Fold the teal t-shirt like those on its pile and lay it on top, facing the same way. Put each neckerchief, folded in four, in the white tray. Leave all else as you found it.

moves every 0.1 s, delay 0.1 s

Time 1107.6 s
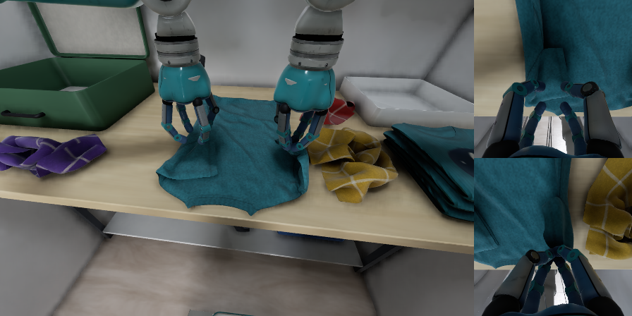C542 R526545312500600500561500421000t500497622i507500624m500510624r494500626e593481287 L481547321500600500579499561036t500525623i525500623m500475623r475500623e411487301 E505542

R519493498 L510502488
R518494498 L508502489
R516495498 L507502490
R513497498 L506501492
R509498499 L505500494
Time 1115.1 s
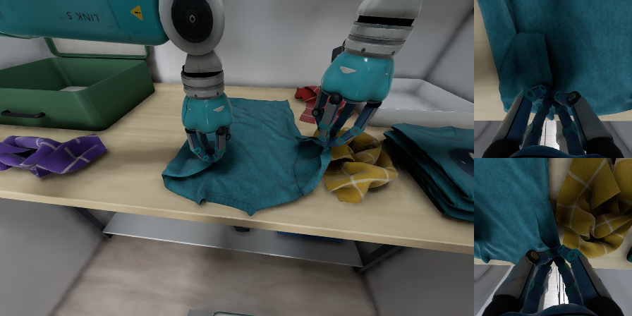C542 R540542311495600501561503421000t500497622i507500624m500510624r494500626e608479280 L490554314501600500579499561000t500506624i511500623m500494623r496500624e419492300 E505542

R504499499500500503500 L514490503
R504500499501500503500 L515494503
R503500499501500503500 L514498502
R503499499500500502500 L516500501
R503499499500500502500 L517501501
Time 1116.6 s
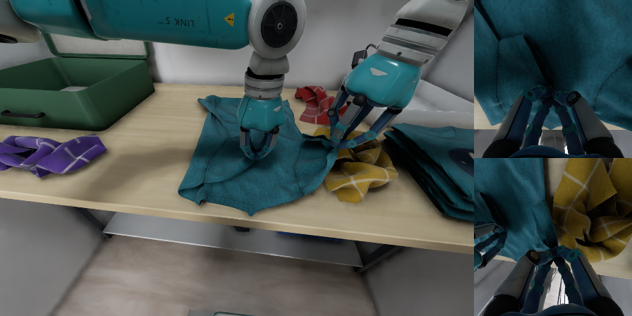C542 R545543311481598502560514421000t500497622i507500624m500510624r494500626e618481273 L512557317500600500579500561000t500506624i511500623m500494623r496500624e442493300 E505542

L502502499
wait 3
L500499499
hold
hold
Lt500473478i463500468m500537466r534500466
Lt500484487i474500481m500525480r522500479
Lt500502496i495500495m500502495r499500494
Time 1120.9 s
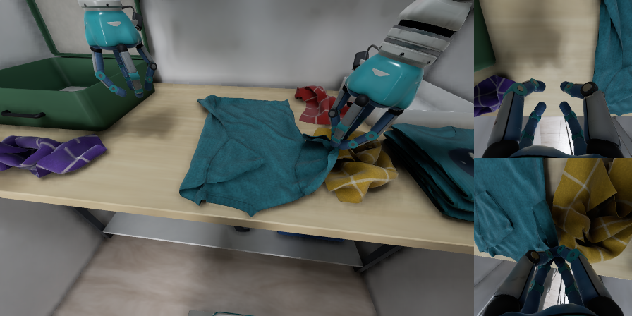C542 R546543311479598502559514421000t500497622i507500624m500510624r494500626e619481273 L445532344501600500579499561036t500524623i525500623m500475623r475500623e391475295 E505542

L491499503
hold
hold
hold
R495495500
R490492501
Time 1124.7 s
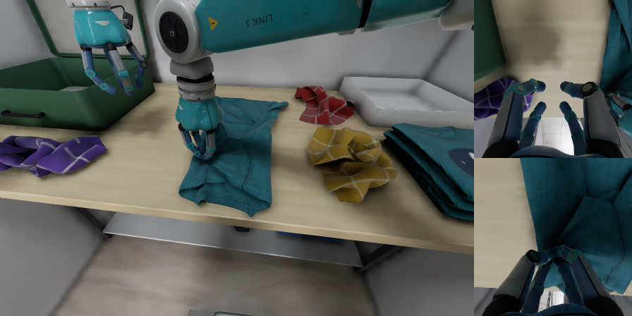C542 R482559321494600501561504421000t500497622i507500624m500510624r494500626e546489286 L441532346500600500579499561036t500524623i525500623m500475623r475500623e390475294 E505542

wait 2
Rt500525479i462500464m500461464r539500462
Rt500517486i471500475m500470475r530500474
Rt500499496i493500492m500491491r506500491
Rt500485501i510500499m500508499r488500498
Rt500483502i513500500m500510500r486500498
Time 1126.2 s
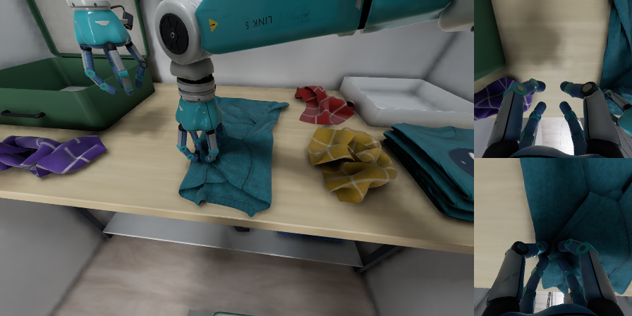C542 R482559321494600501561504421026t500480623i520500623m500520623r480500623e546489285 L441532346500600500579499561036t500524623i525500623m500475623r475500623e390475294 E505542

R500483500t500497500i503500500m500503500r497500500
R501477501500500499500
R503473502
R510472504500500499500
R520474506499500498500
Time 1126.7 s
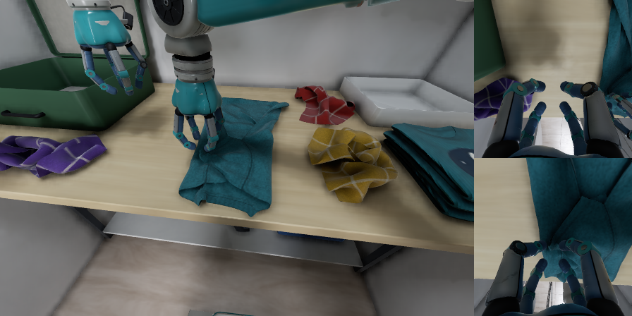C542 R483551322495600501561504421032t500478623i522500623m500522623r478500623e548484287 L441532346500600500579499561036t500524623i525500623m500475623r475500623e390475294 E505542

R530476509
R537479510500500498500
R540482510500500498500
R541484511500500498500t500497500i503500500m500503500r497500500
R539488511
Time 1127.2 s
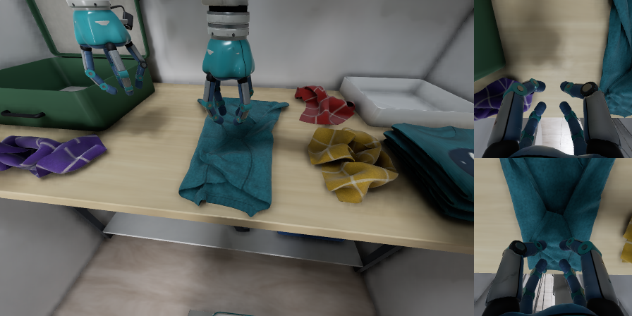C542 R499539327498600500561501421032t500477623i523500623m500523623r477500623e563477291 L441532346500600500579499561036t500524623i525500623m500475623r475500623e390475294 E505542

R537491510499500499500
R536492509
R536492510
R536493510
R537494510
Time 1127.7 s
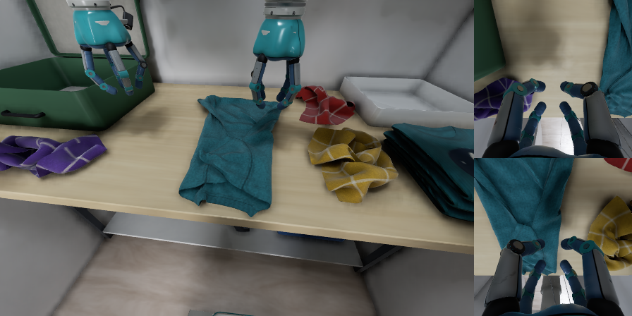C542 R520534334500600500561500421038t500474623i525500623m500526623r474500623e579474291 L441532346500600500579499561036t500524623i525500623m500475623r475500623e390475294 E505542

R538494510
R537495510
R535496510
R532497509
R525497506
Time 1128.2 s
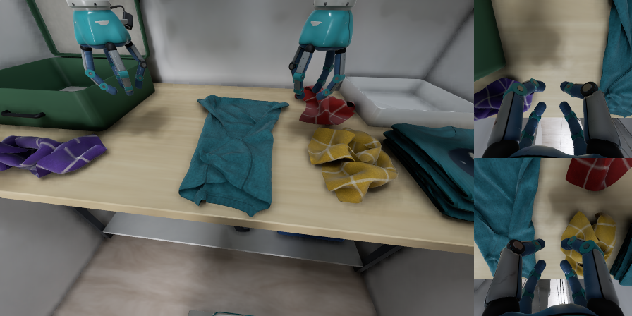C542 R540532339500600500561500421038t500474623i526500623m500526623r474500623e592472289 L441532346500600500579499561036t500524623i525500623m500475623r475500623e390475294 E505542

R517498504
R509498502
hold
hold
hold
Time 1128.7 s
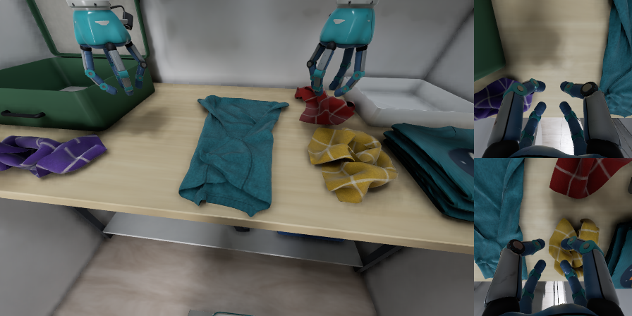C542 R549532342500600499561500421038t500474623i526500623m500526623r474500623e596472287 L441532346500600500579499561036t500524623i525500623m500475623r475500623e390475294 E505542

B504500501
B515500503
B529500506
B541500509
B550501512
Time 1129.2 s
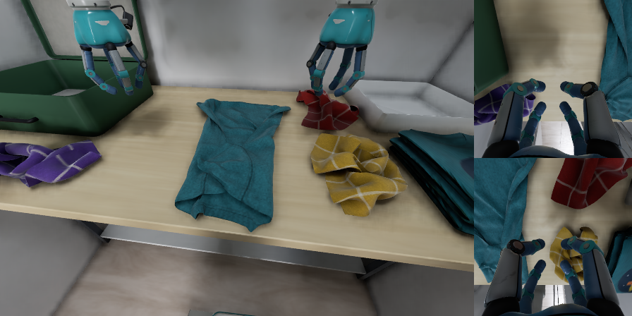C542 R549532342500600500561500421038t500474623i526500623m500526623r474500623e596472285 L441532346500600501579499561036t500524623i525500623m500475623r475500623e390475292 E505542

B554501513
B553502508
B547502505
B537502501
B522503497
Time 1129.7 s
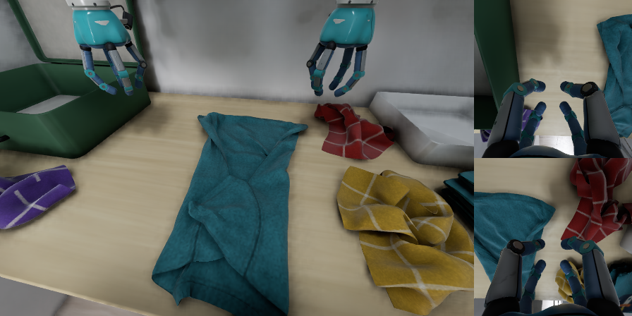C542 R549532342500600499561499421038t500474623i526500623m500526623r474500623e596472284 L441532346500600500579500561036t500524623i525500623m500475623r475500623e389474291 E505542

hold
hold
hold
hold
hold
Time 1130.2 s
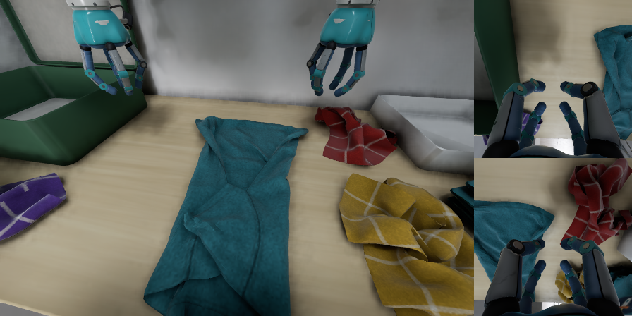C542 R549532342500600500561500421038t500474623i526500623m500526623r474500623e596472287 L441532346500600500579499561036t500524623i525500623m500475623r475500623e389475294 E505542

hold
hold
hold
hold
hold
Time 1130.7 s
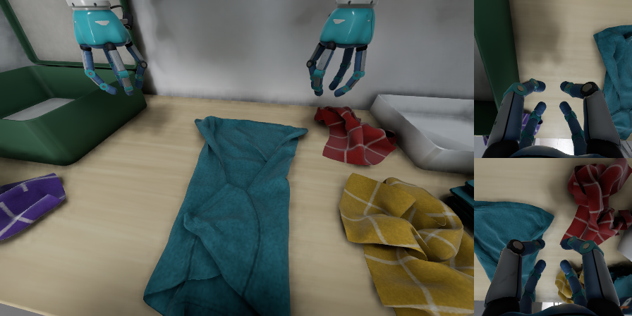C542 R549532342500600500561500421038t500474623i526500623m500526623r474500623e596472287 L441532346500600500579499561036t500524623i525500623m500475623r475500623e390475294 E505542

B500500500
R500497499 L500497499
Re501503500 Le499503500
Re502506501 Le499507501
Re502508501 Le498508500
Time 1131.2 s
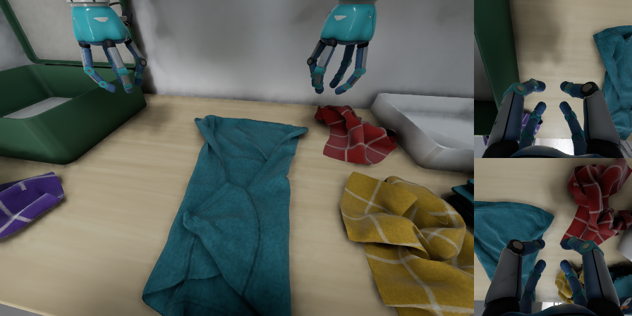C542 R549530342500600500561500421038t500474623i526500623m500526623r474500623e596470287 L441530346500600500579499561036t500524623i525500623m500475623r475500623e389473294 E505542

R500497499e502508501 Le499508501
Re502508501 Le499509501
Re501510501 Le499511501
Re501509501 Le499510501
Re501510501 Le499511501
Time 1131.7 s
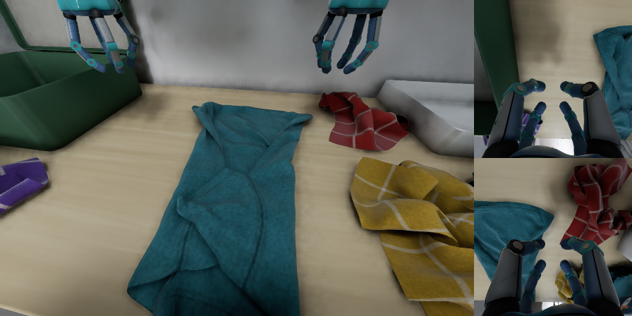C542 R549520342500600500561500421038t500474623i526500623m500526623r474500623e597465288 L441520346500600500579499561036t500524623i525500623m500475623r475500623e389469294 E505542

Re501510501 Le499511502
R500499499e501508501 Le500509501
Re500507501 L500499499e500508501
Re500505501 L500499499e500505501
Le499504500
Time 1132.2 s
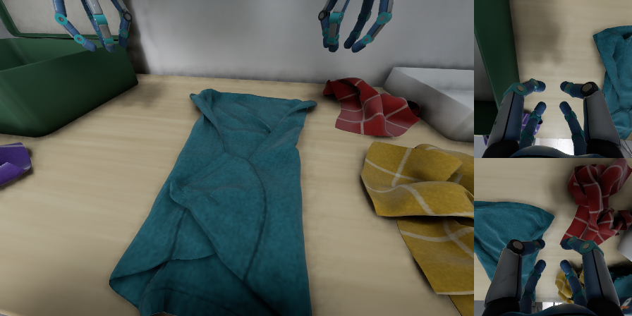C542 R549511342500600500561500421038t500474623i526500623m500526623r474500623e598461288 L441511346500600500579499561036t500524623i525500623m500475623r475500623e389465295 E505542

hold
hold
hold
hold
hold
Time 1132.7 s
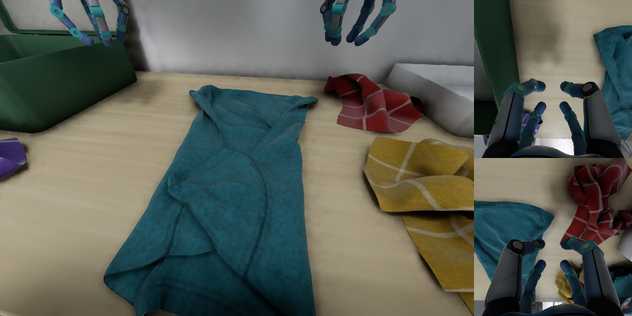C542 R549509342500600500561500421038t500474623i526500623m500526623r474500623e598460288 L441510346500600500579499561036t500524623i525500623m500475623r475500623e388464295 E505542

R500500500500503500500t500501500i499500500m500499500r501500500 L507500502500499500500
R500501501500506500500 L514502506500497500500
R500503503500509500500 L521504510500495500500
R499505504500512500500 L526507512500494500500
R499509505500514500500 L529511514500493500500
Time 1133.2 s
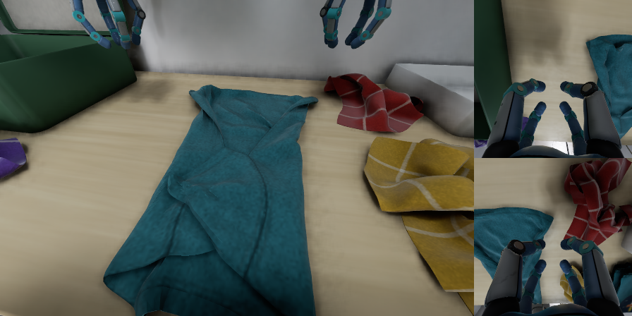C542 R549511343500600499552500415036t500475623i525500623m500525623r475500623e597461289 L448512349500600500576500565036t500524623i525500623m500475623r475500623e394465298 E505542

R499513506501515500500 L531514515500492500500
R499517506501516500500 L529517515500492500500
R498519507500516500500 L527518515501492500500
R498520507500516500500 L525519515501491500500
R498522507500515500500 L522521514501492500500
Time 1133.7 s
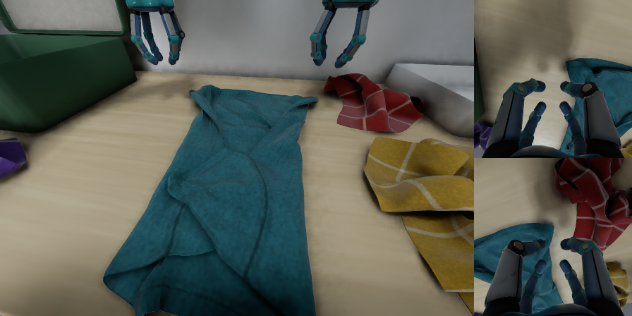C542 R548520347500600500525500403036t500475623i525500623m500525623r475500623e594465290 L464521358500600500565500576036t500524623i525500623m500475623r475500623e411469305 E505542

R498523507501511500500 L519522512501494500500
R497524506501506500500 L515522509500495500500
R498521504500504500500 L510519507500496500500
R498515503 L507514505501497500500
R499507502500501500500 L503506502501498500500
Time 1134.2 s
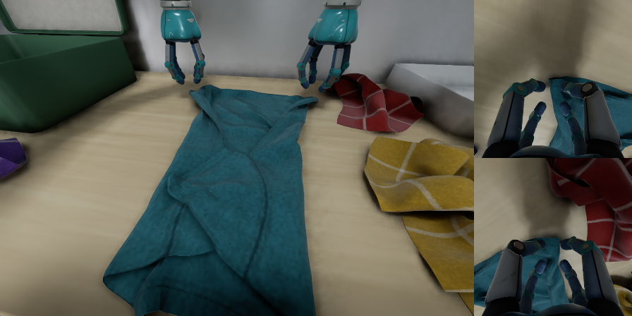C542 R547533350500600500509500400036t500475623i525500623m500525623r475500623e589472291 L472533363500600500557500582036t500524623i525500623m500475623r475500623e426475307 E505542

hold
hold
hold
R500500499 L500500499
R500502499 L500503499
R500505499 L499505499
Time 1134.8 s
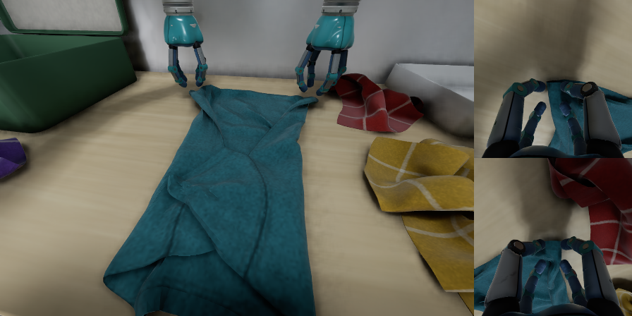C542 R547535351500600500509500400036t500475623i525500623m500525623r475500623e588473291 L473534364500600500556500583036t500524623i525500623m500475623r475500623e428476307 E505542

R501506499 L499506498
R501507499 L499507498
R500508499 L500508499
R500508499 L500508499
R500507499 L500507499
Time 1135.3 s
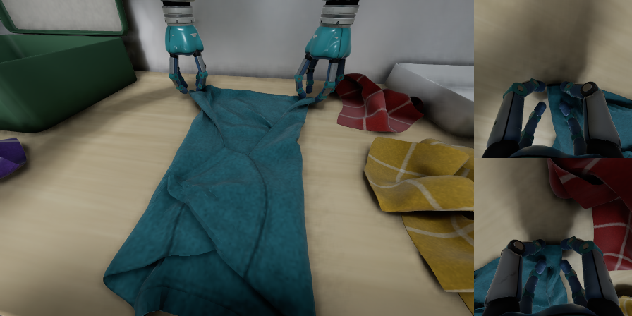C542 R547539351500600500509500400036t500475623i525500623m500525623r475500623e587475291 L472539364500600500556500583036t500524623i525500623m500475623r475500623e428478306 E505542

R500505499 L500505499
R500503499 L500503499
R500501499
hold
L499501500
hold
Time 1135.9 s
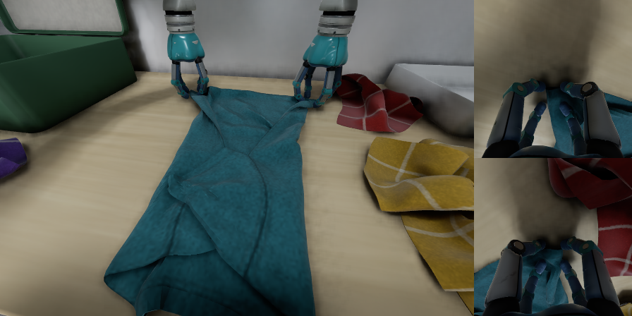C542 R547542351499600500509500400036t500475623i525500623m500525623r476500623e587477291 L473541364501600500556499583036t500524623i525500623m500475623r476500623e429479306 E505542

Rt500504500i496500500m500496500r504500500 Lt500496500i496500500m500503500r503500500
Rt500505500i495500500m500495500 Lt500495500i495500500m500504500r504500500
Rt500505500i495500500m500495500r504500500 Lt500495500i495500500m500504500
R500500499t500505500i495500500m500495500r504500500 Lt500495500i495500500m500504500r503500501
Rt500505500i495500500m500495500r504500501 Lt500495500i495500500m500504500r503500501
Rt500505500i495500500m500495500r504500501 Lt500495500i495500500m500504500r503500501
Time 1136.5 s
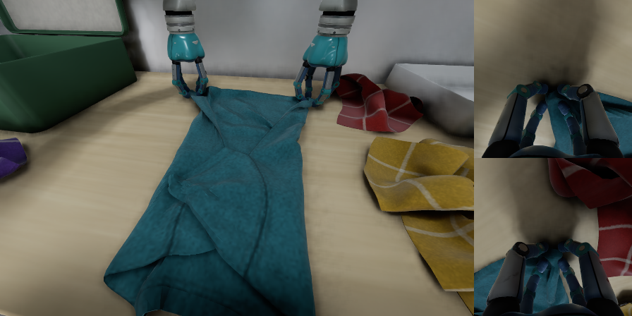C542 R546542351499600500509500400024t500482623i519500623m500519623r480500623e587477291 L473541364501600500556499583025t500518623i519500623m500480623r480500622e429479306 E505542

Rt500505500i495500500m500495500r504500500 Lt500495500i495500500m500505500r504500501
Rt500505500i494500500m500495500r505500500 Lt500495500i494500500m500505500r504500500
Rt500505500i494500500m500495500r505500500 L499501499t500495500i494500500m500505500r504500500
Rt500506500i494500500m500494500 Lt500495500i494500500m500505500r504500501
Rt500506499i494500499m500494499r505500500 Lt500494500i494500500m500505500r504500501
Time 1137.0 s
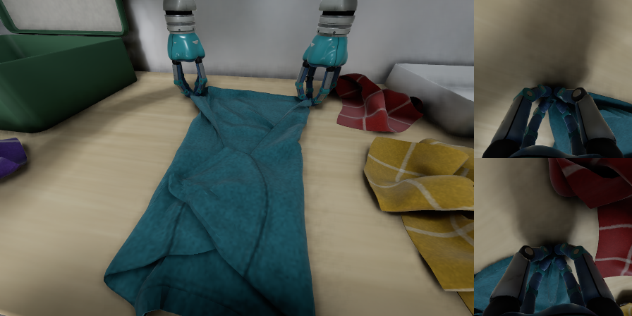C542 R546542351499600500509500400010t500489624i512500624m500513624r486500623e587477291 L473541364501600500556499583012t500511624i512500624m500485623r485500623e429479306 E505542

Rt500506499i493500499m500493499r505500500 Lt500493499i493500499m500506500r505500500
Rt500506499i493500499m500493499r506500500 Li492500499m500506500r506500500
Rt500506500i492500501m500496499r501500500 Lt500497498i490500500m500507499r506500499
Rt500503499i491500500m500498498r501500499 Li496500498m500508499r507500500
Rt500505498i489500498m500493497r505500498 Lm500510500r507500499
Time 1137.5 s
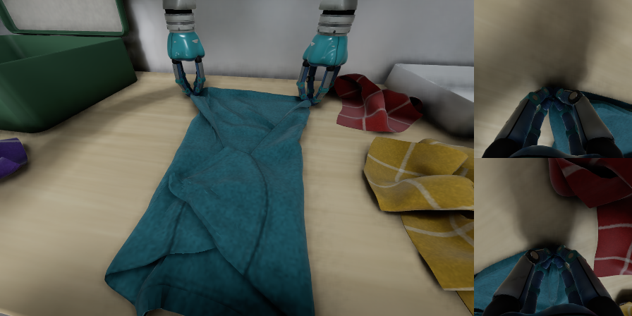C542 R547541351499600500509500400005t500493625i507500626m500512625r487500625e587477291 L473541364501600501556499583008t500510625i508500627m500489625r489500624e429479306 E505542

R500503500t500515491i478500485m500477487r522500488 Lt500497498m500509499r509500499
Rt500524482i466500469m500464473r535500475 Lt500491496i484500494m500514492r512500494
R499503500500500500500t500530474i460500455m500458461r540500463 Lt500480488i467500481m500529477r527500480
Rt500530475i460500457m500459462r539500464 Lt500472479i455500465m500540462r538500465
Ri460500459r539500465 Lt500472477i455500459m500542458r540500461
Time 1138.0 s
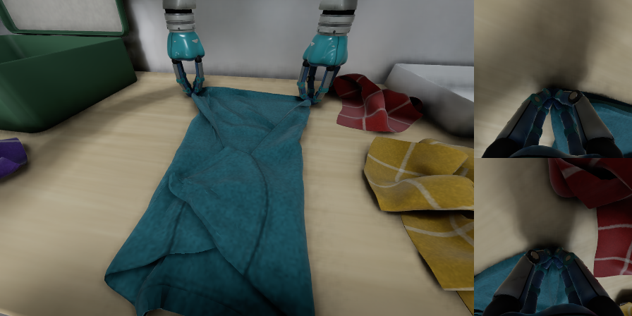C542 R546541351500600500509500400001t500495624i505500625m500510624r490500623e587477291 L473541364501600500556499583002t500506623i505500626m500490626r491500625e429479306 E505542

Rt500529476m500460463
Lm500541459r540500462
L501503499t500475479
R499502499
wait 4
R499502500 L501503498
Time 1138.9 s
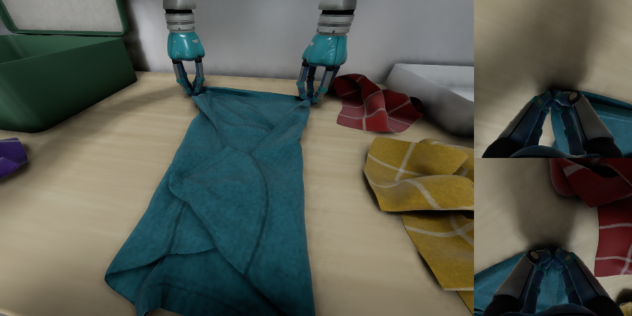C542 R546541351500600500509500400001t500495624i505500625m500510624r490500624e587477291 L473541364500600501556499583000t500505622i504500626m500491625r491500625e429479306 E505542

hold
R499502499 L501503499
Lm500541460
hold
hold
hold
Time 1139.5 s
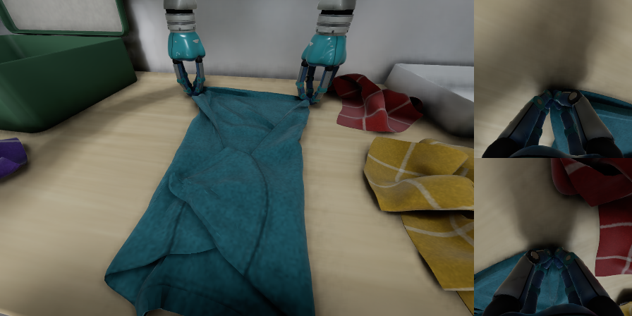C542 R546541351500600500509500400001t500495624i505500625m500509624r490500624e587477291 L473541364500600501556499583000t500505622i504500626m500491625r491500625e429479306 E505542

hold
hold
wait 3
R500501500 L500500500
R501499501501500500500 L500497501501500500500
R501497501 L500492503503500500500
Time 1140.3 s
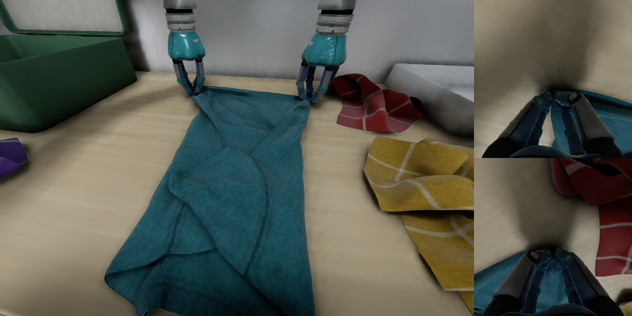C542 R546541351500600500509500400001t500495624i505500625m500509624r490500624e586477291 L473541364500600500556499583000t500505622i504500626m500492625r491500625e429479306 E505542

R502495501501500500500 L499487505504500500500
R502492501502500499500 L499484505504500499500
R502492502 L498485505504500499500
R501494501501500500500 L498488504
R501495500 L500491502502500500500
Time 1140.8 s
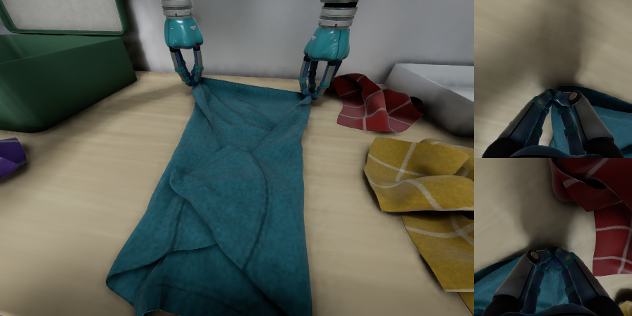C542 R547539352501600503509503400001t500495624i505500625m500509624r490500624e588475291 L473534367501600507556493583000t500505622i504500626m500492625r491500625e426476306 E505542

R501496500501500500500 L501494501
hold
hold
hold
hold
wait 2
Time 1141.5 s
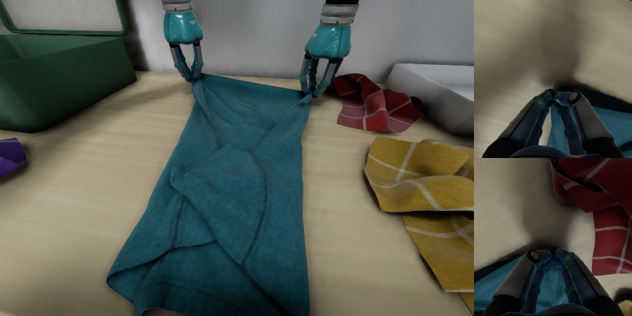C542 R547538352501600504509503400001t500495624i505500625m500509624r490500624e588475291 L473533367501600509556492583000t500505622i504500626m500492625r491500625e426475307 E505542

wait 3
L502495499501501499500
L506492500502502499500
L510488501503503500500
L513487500504504500500
L517490499505505500500
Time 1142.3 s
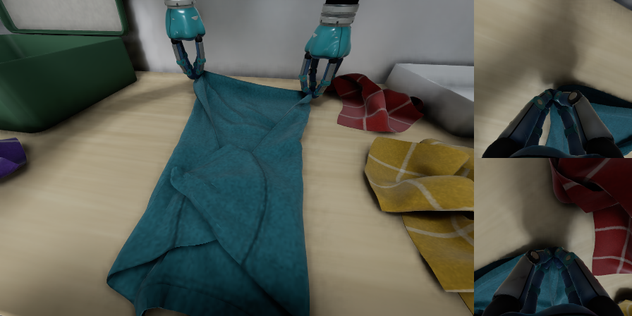C542 R547538352501600504509503400001t500495624i505500625m500509624r490500624e588475291 L475530368502599511558490581000t500505622i504500626m500492625r491500625e427474307 E505542

L519493499505505500500
L522494498504505500500
L523496498504504500500
L522498497503504501500
L522500497502504501500
